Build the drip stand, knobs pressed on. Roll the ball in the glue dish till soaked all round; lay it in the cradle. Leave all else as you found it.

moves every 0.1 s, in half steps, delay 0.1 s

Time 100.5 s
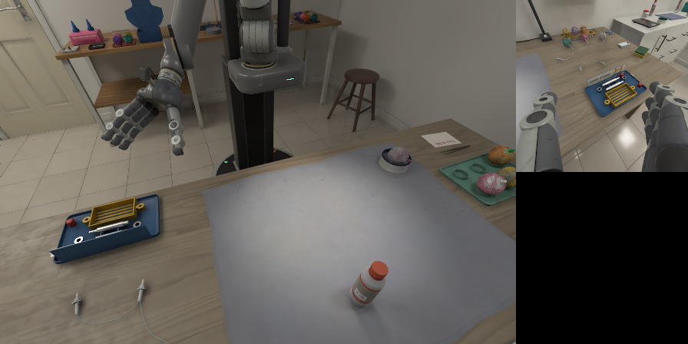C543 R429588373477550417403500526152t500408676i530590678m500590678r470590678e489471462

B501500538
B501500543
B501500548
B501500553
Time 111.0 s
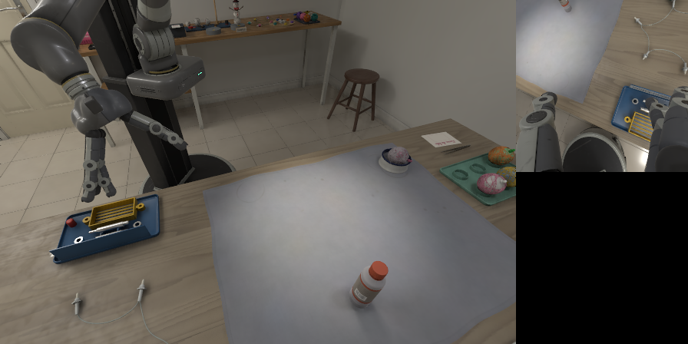C543 R428587353542587473419522446152t500407676i530621660m500590678r470621660e441483450

R440488510520512523500
R442484510517514525500
R442484508515514524500
R449482508514512521500
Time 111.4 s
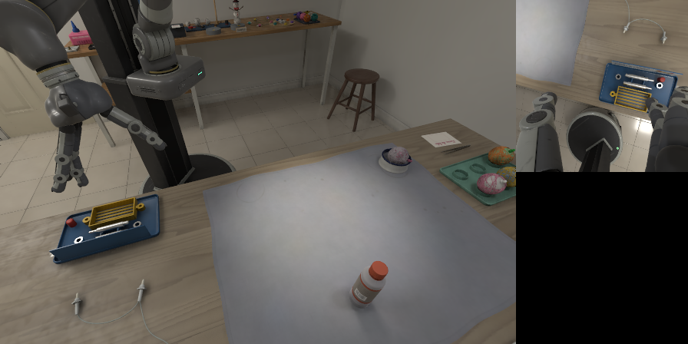C543 R414584356523596483411514457152t500407676i530621660m500590678r470621660e445485449

R453482508513512519500
R461482508509512518500
R468484506508510515500e505504497
R475486504506506513500
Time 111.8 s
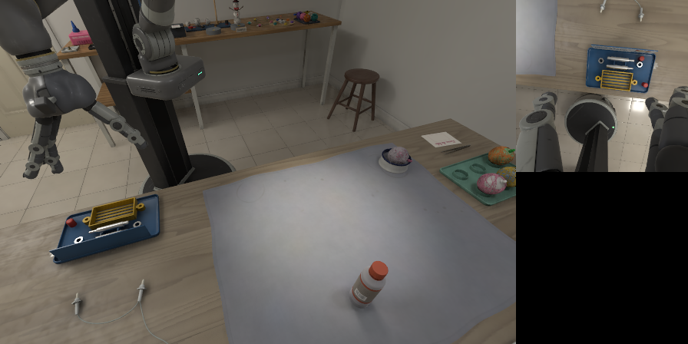C543 R404581358508599489406504467152t500407676i530621660m500590678r470621660e447487448

R480490502504504508500
R491496501
R496498501501502503500
hold
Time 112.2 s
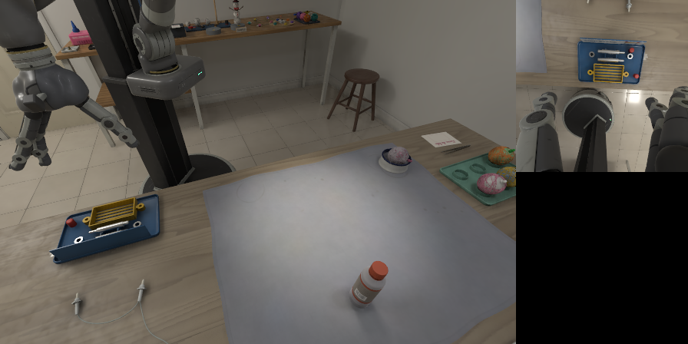C543 R401579358503600492405500470152t500407676i530621660m500590678r470621660e447488447

R502500501500500500500
hold
R500502500t500504500i500504497m500496500r500504497
R496516499t500512500m500488500
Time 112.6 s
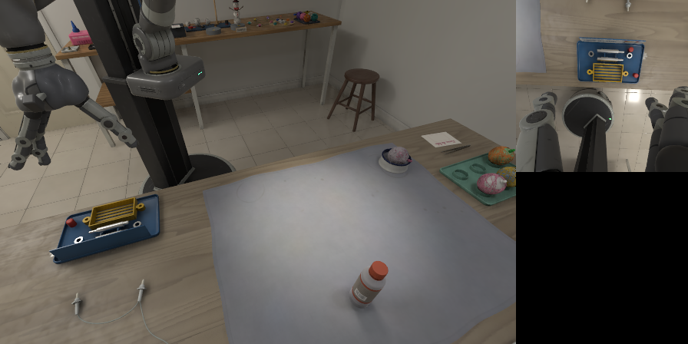C543 R401579358503600492405500470152t500408676i530622660m500589678r470622660e447488447

R494532498
R492540497t500510499m500489499
R495540496t500508499m500496499
R495538496m500496500
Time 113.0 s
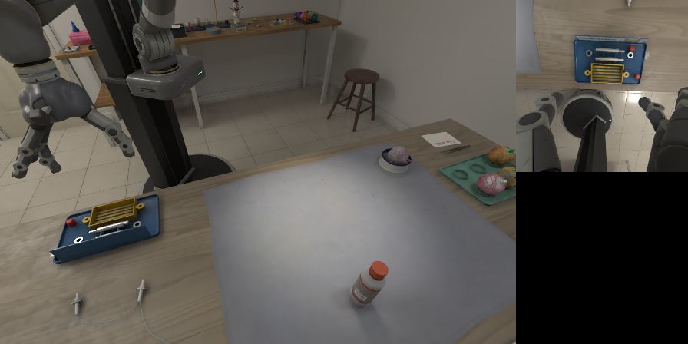C543 R400587358503600492405500470130t500421676i530624657m500575678r470624657e448491444

R494538498t500499501i500499500m500494501r500499500
R494538498t500510503i500495504m500475502r500495504
R492538497t500502500i500501499m500499500r500501499
R492538497t500511501i500499502m500487501r500499502
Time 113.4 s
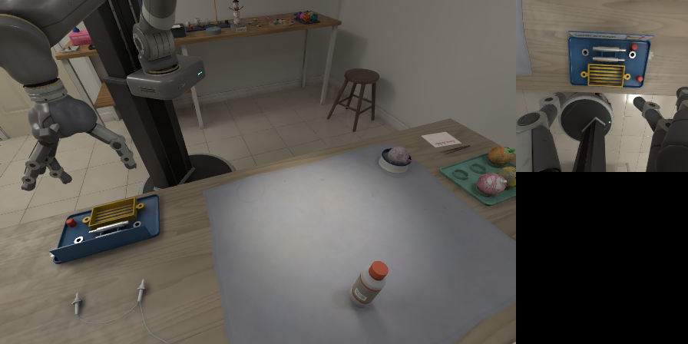C543 R398596357503600492405500470110t500427678i530622659m500561680r470622659e448494440

R492538497t500498498i500503498m500512498r500503498
R495538496
R494538498
R494536498
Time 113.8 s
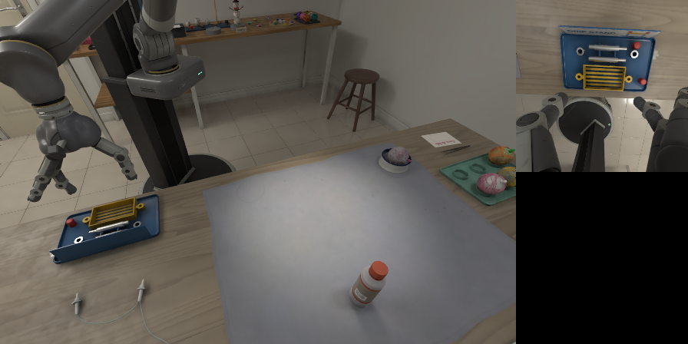C543 R397604356503600492405500470121t500426676i530625657m500571678r470625657e448497436

R494530498
R496518499m500501500
hold
hold
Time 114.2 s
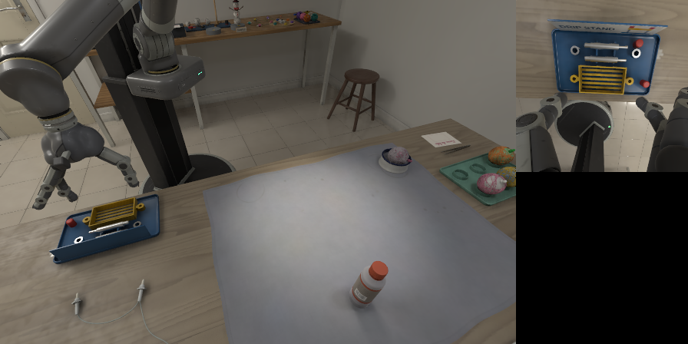C543 R396608356503600492404500470124t500426676i530625657m500573678r470625657e448499434

hold
R500516500496498501500t500501500m500499500
R502536501491496501500
R502548501491496501500e512514496
R500548500491496501500e511518493
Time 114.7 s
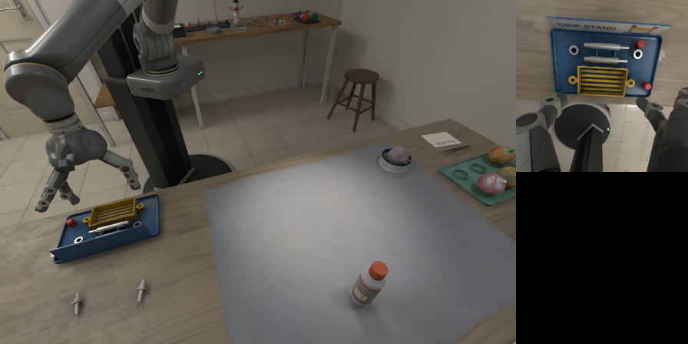C543 R396614356502599488405498469123t500426676i530625657m500572678r470625657e449501434

R500542500e505516491
R499534502497500501500
R500522500
R502516501
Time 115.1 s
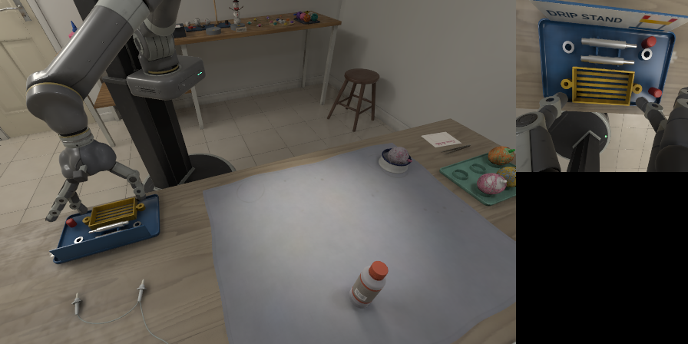C543 R396622356502599485406497467122t500426676i530625657m500572678r470625657e450504432

hold
R500504500
hold
Rt500508500m500491500
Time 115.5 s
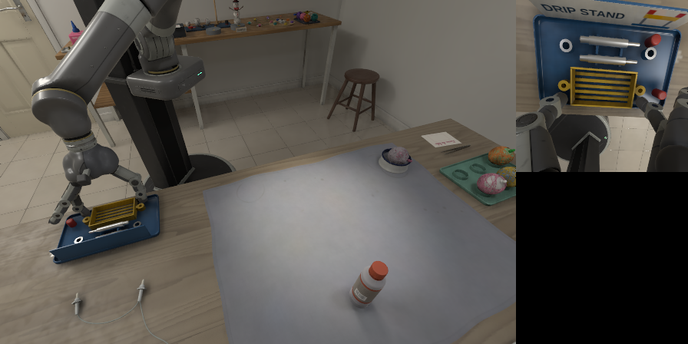C543 R396624356502599485406496467122t500426676i530625657m500572678r470625657e450505431

Rt500511500m500488500
Rt500511500m500494500
Rm500494500
Rt500498501i500499501m500493501r500499501
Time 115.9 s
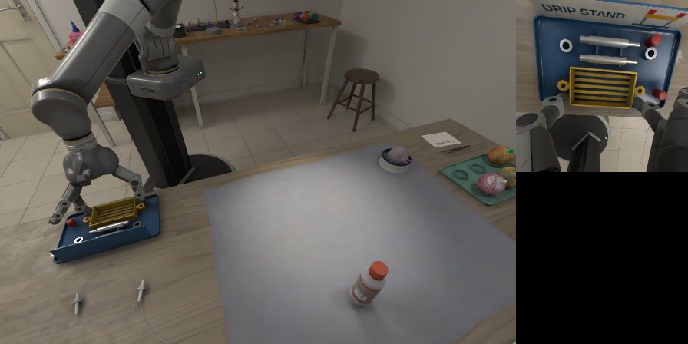C543 R396624356502599485406497467107t500434676i530625657m500565678r470625657e450505431

Rt500502502i500495504m500484501r500495504
Rt500507501i500491507m500478500r500491507
Rt500510501i500492507m500482500r500492507
Rt500515500i500492506m500481499r500492506
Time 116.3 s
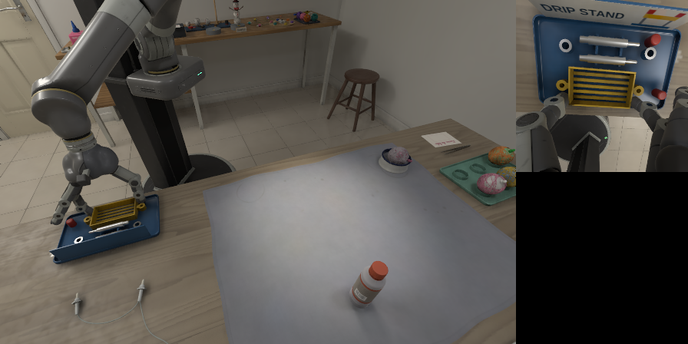C543 R396624356502599485406497467105t500431676i530618662m500559678r470618662e450505431

Rt500515500i500492506m500481499r500492506
Ri500492506r500492506
Ri500492505m500480499r500492505
hold
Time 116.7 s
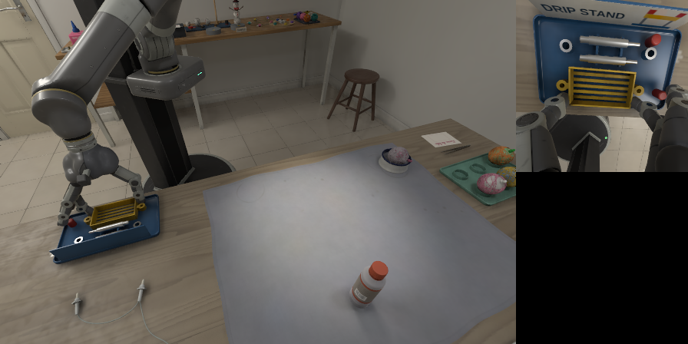C543 R396624356502599485406497467104t500433676i530610669m500560678r470610669e450505431

R500492500
R500480500t500513501i500495502r500496502
R504466501i500494503r500494503
R511456504
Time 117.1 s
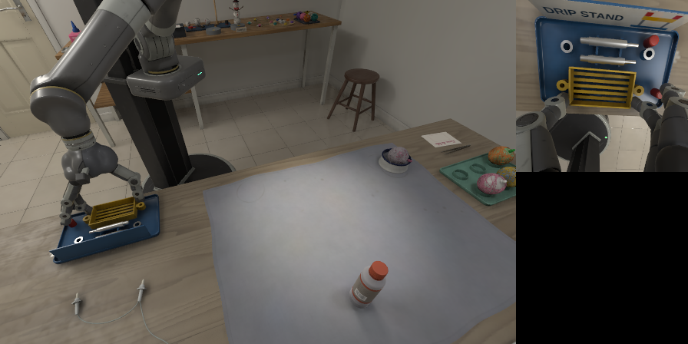C543 R396621356502599485406496467104t500433676i530603673m500560678r470604672e450503433

R534460511t500514501i500494503r500495502
R568476523r500496502
R590490528i500496502r500496502
R597496530
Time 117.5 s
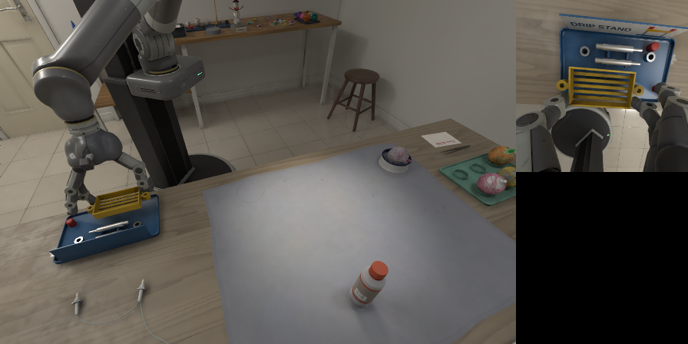C543 R407614359502599484406496467104t500433676i530597676m500560678r470597675e457498443

R597500532
R599500533e550502559
R599500531e548506558
R599500531502498501500e542506558
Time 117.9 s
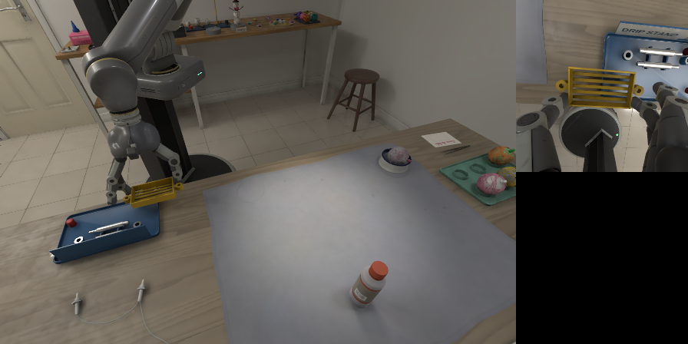C543 R429614366501599484406496467104t500432676i530595676m500560678r470595676e468498456

R595504531e537508554
R589508530e534512549
R568518523e529516533
R540532513e520520511
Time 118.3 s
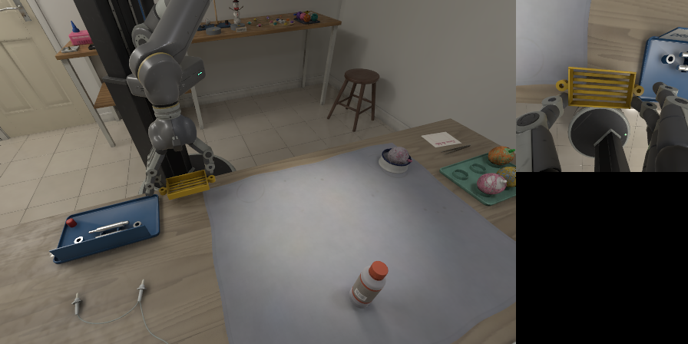C543 R449615373501599485406496467104t500432676i530595676m500560678r470595676e475501467

R518540504e513520494
R506534502e508516490
R500524500
R500520500
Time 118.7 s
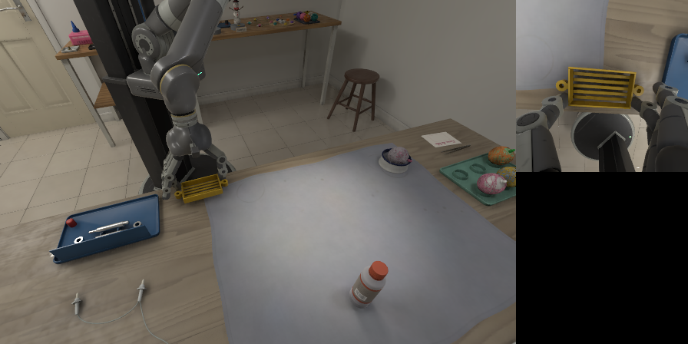C543 R453623374501599485406496467104t500432676i530595676m500560678r470595676e478505466

R500512500
hold
hold
hold
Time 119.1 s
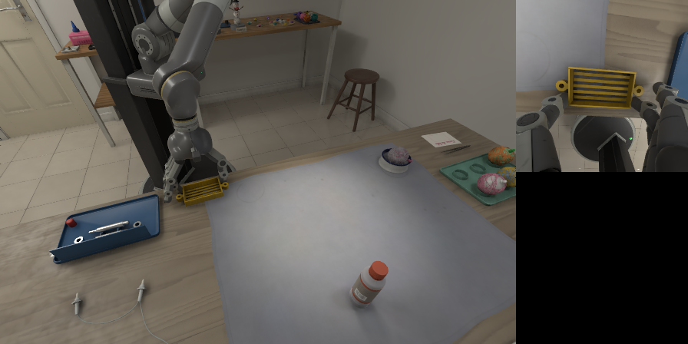C543 R453625374502599485406496467104t500432676i530595676m500560678r470595676e478506465

Rt500507500m500490500
Rt500499500m500500501
Rt500498500m500501500
Rt500497501m500502500
Rt500496501m500503500
Rt500492501i500508496m500510500r500508496
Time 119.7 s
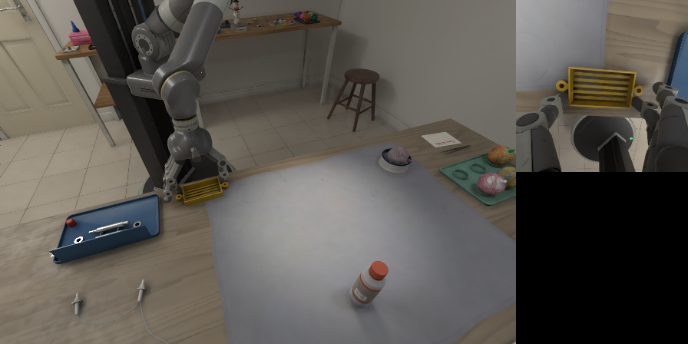C543 R453625374501599485406496467109t500430676i530595676m500563678r470595676e478506465

R500502500t500488500i500517491m500512500r500517491
Rt500486499i500517490r500522486
R500494500t500488498i500516490r500519487
R500480500i500511491r500511491
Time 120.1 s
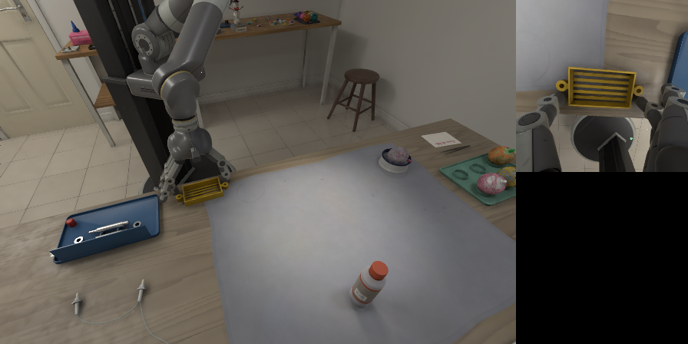C543 R453625374501599485406496467133t500417676i530611668m500574679r470614666e478505465

R500466500t500502500i500511491r500509492
R500454500t500507500i500508493r500505496
R500460500t500509501r500505496
R500480500t500507500r500503497
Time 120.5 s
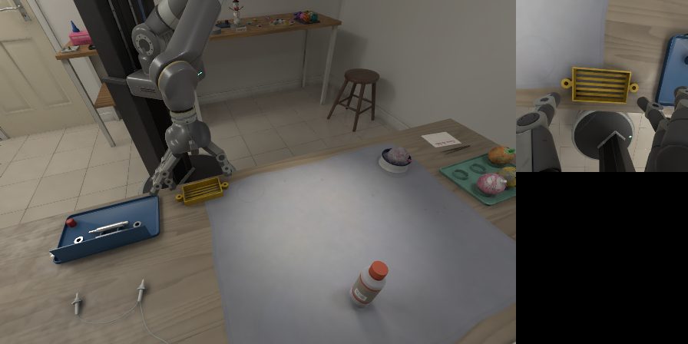C543 R453617374501599485406496467133t500418676i530623658m500575678r470620661e476501468

Rr500504496
Ri500501499
hold
R491500495t500506500m500493500
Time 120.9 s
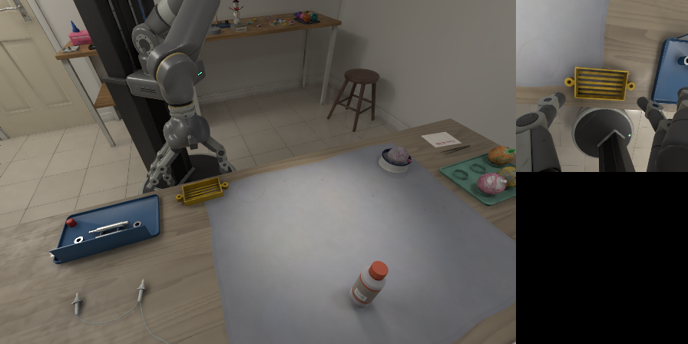C543 R453616374501599485406496467128t500423676i530624657m500575678r470624657e476501468

R480500485498502499500t500511500m500489500
R471500478496504499500m500489500
R471500478498504499500t500508500m500489500
R471500480498504499500t500506500m500489500
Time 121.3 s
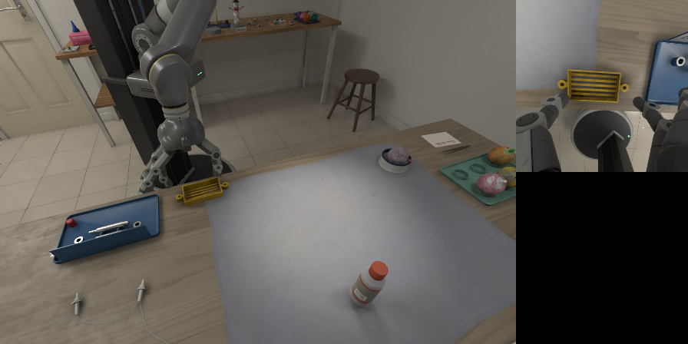C543 R448616371501599484405496468109t500432676i530625657m500564678r470625657e474501464

R470502477496504499500t500505500m500489500
R470502477496506499500t500507500m500489500
R470500477t500508500m500488500
R469500479498504499500t500509500m500488500
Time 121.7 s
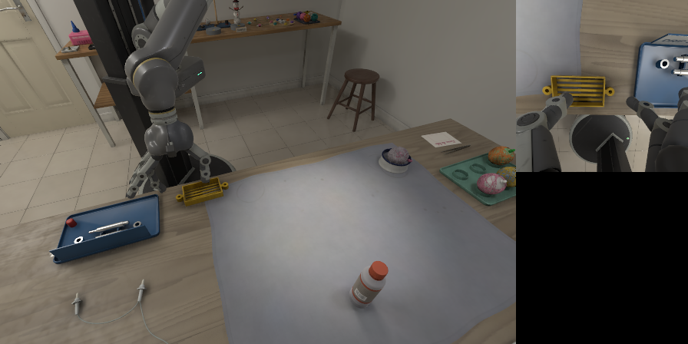C543 R442616366502598482404496472090t500438676i530625657m500551678r470625657e472502459

R469500479496506499500t500509500m500488500
R470500477t500509500m500488500
R470500477498504499500t500508500m500488500e493508477
R470502477498504499500t500511500m500487500e493510477
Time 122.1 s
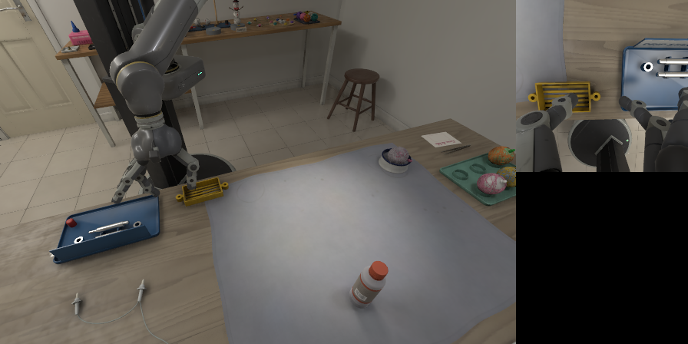C543 R435616361502598480403497475066t500448676i530625657m500537678r470625657e470503453

R471500480496504499500t500512500m500487500e490506478
R469500479496504499500t500512500m500489500
R469500479498504499500t500512500m500494500
R470502477498506499500t500513500m500496500
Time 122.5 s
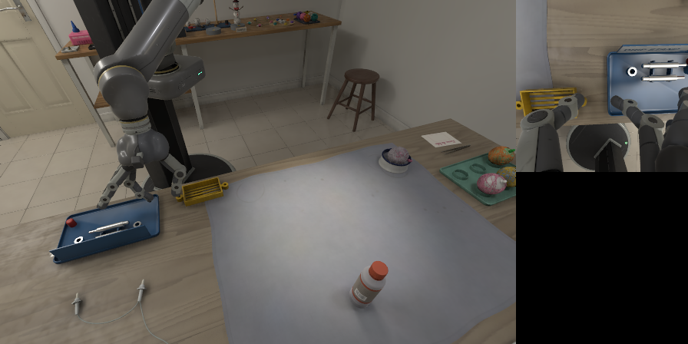C543 R428616356502598478402497478040t500460676i530625657m500523679r470625657e467504448

R470502477496506499500t500513500
R469500479496504499500t500512500
R469500479498504499500t500503499i500499501m500495498r500499501
R471500478498504499500t500504500i500500501m500500499r500500501
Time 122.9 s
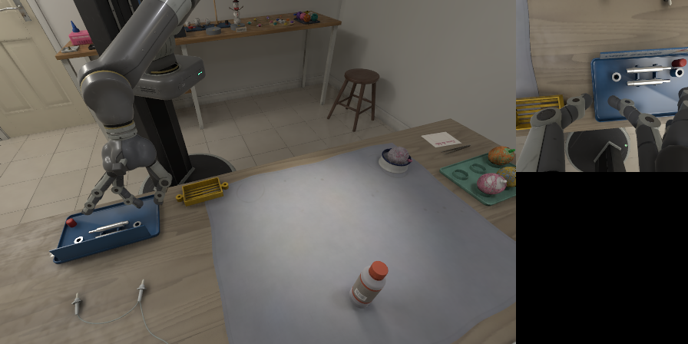C543 R421617351502597477402497482024t500474676i530625657m500520678r470625657e464505443

R471500478496504501500t500503500m500501500
R469500479496504501500
R469500479498504499500
R470502477498504499500r500501499
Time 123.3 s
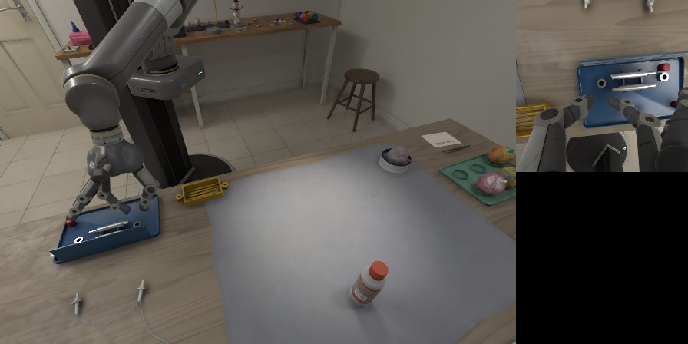C543 R415617346501597475401497485021t500476676i530624657m500520678r470624658e460507438

R470502477496504499500
R470500477496506499500
R469500479
R471502480498504499500
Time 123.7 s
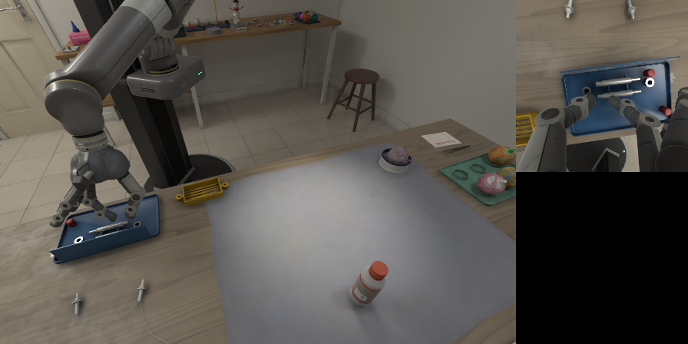C543 R408617341501596473401498489020t500477676i530624657m500520678r470623658e456509433

R470500477496504499500
R470500477496504499500
R469500479496504499500
R471500480498506499500
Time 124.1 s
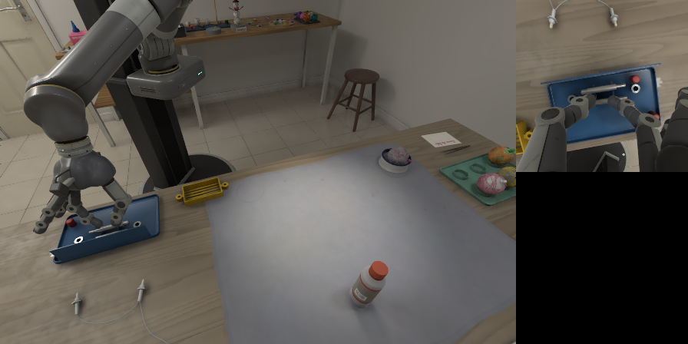C543 R401617336501596471400499491020t500477676i530624657m500520678r470623658e452510428

R469500479497506501500
R470500477496504501500
R470502477496504499500e485516480
R470502477498504499500
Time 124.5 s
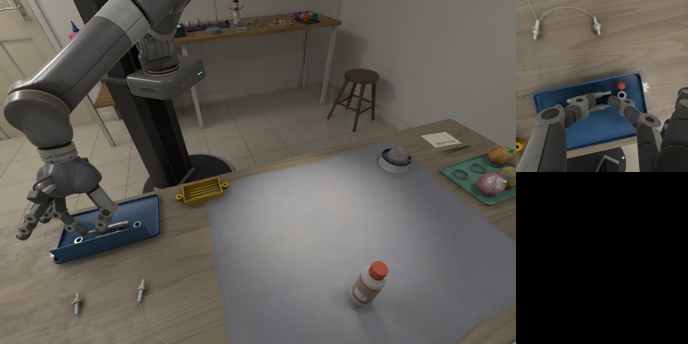C543 R394617331500595469400499495020t500477676i530624657m500520678r470623658e449513424

R471502478498504499500
R471500480496504499500
R474500483496504499500
R483500488
